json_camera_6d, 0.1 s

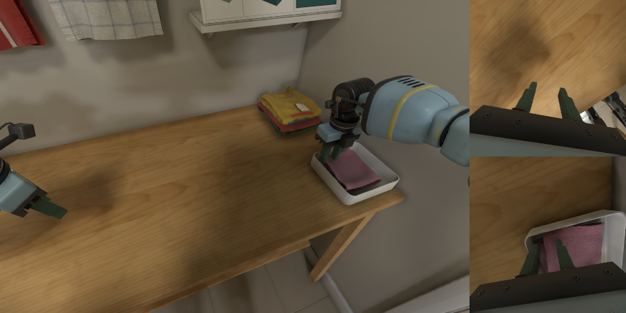R 284 2 668, 2 70 71, 95 -24 21, 30. L -363 98 434, 7 54 84, 88 36 -30, 43. Base. Head 0 45. Camera 521, 0 -71 -71
{"right": {"position": [0.284, 0.002, 0.668], "rotation": [-0.325, -0.666, 0.672, 0.946, -0.245, 0.215], "gripper": 0.030}, "left": {"position": [-0.363, 0.098, 0.434], "rotation": [0.467, -0.761, 0.451, 0.882, 0.362, -0.303], "gripper": 0.043}, "base": [0.000, 0.000, 0.000], "head": [-0.001, 0.784]}

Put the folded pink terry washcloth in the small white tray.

{"right": {"position": [0.283, 0.009, 0.677], "rotation": [-0.325, -0.668, 0.670, 0.945, -0.246, 0.214], "gripper": 0.030}, "left": {"position": [-0.363, 0.098, 0.434], "rotation": [0.467, -0.761, 0.451, 0.882, 0.362, -0.303], "gripper": 0.043}, "base": [0.000, 0.000, 0.000], "head": [-0.001, 0.783]}
